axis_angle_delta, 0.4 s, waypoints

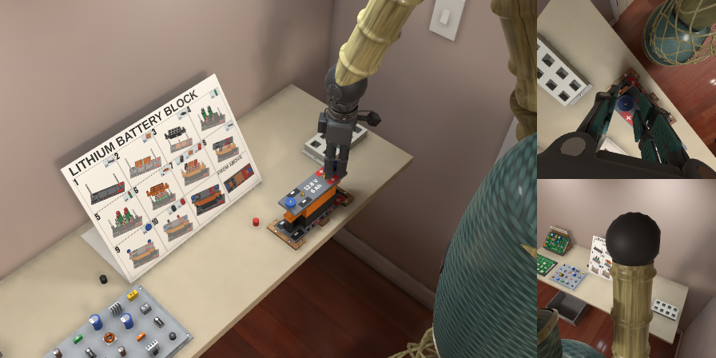R 492 -232 981, 0 0 -100, -23 97 0, 33. Camera 238 683 1964, 28 -60 -75, -91 -42 0

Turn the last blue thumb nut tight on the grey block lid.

position: 0.0 0.0 0.4; rotation: 0.00 0.00 1.00 52.5
